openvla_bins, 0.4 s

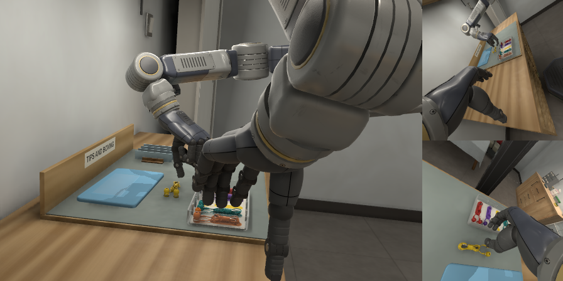R -45 71 870, -7 98 20, 94 13 -31, 26, tips 15 26 125, 24 67 126, 7 68 125, -10 40 66, -21 39 59. L 40 89 410, -14 91 39, 28 41 -87, 96, tips 15 12 123, 21 -106 124, 4 -106 125, -13 -107 122, -28 -104 102. Base. Camera 313, 8 -98 -21

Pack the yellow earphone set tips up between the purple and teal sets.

107 134 154 131 84 119 71 128 128 128 128 128 128 128 128 128 128 128 128 128 128 128 128 128 128 128 128 128 255 128 128 128 128 128 128 128 128 128 128 128 128 128 128 128 128 128 128
